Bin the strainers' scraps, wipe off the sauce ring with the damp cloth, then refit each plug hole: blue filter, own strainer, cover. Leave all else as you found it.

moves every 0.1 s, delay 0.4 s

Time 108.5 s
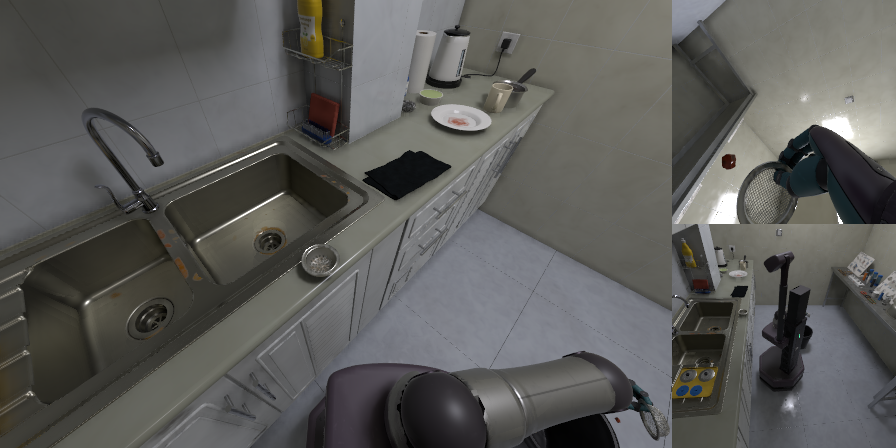C548 R702698275562447442562488578000t515539625i521550621m505550622r490540566l479539560e623643277 E502548

hold
hold
hold
hold
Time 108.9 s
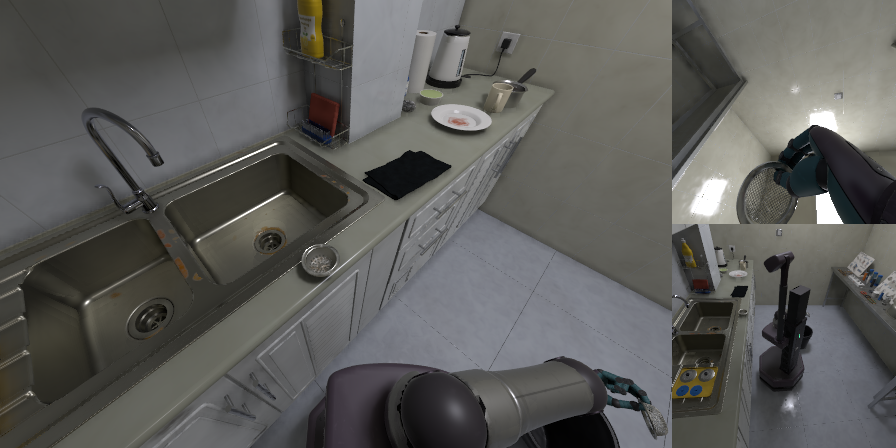C548 R702698275557440444561485578000t515539625i521550621m505550622r490540566l478539560e622648277 E502548

R498499500
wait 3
R499499500502500508500
R499499500504500516500
R498497500506500522500
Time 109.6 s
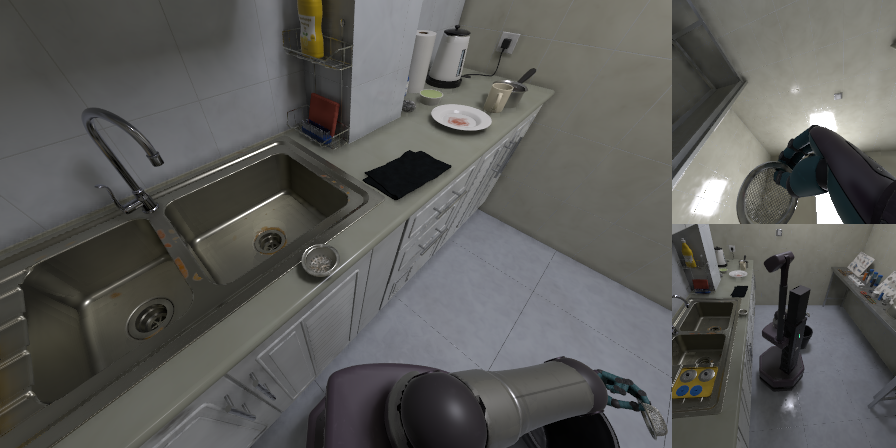C548 R702698275557440444561485578000t515539625i521550621m505550622r490540566l478539560e622648277 E502548

R498496500507500523500
R497494500506497524500
R497492500506495524500e508442493
R496490500505493524500
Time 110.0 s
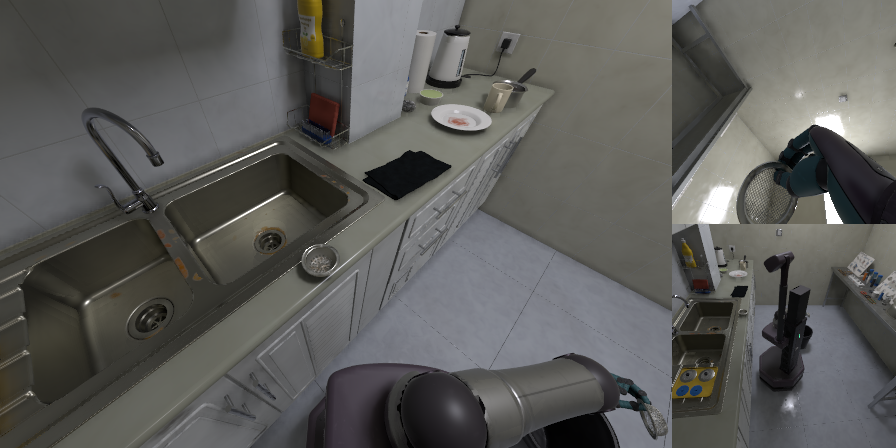C548 R702698275563448443562489578000t515539625i521550621m505550622r490540566l478539560e623643277 E502548

R496488500505492523500
R495484500504492523500e499439486
R495476500504493524500
R495463500503494524500
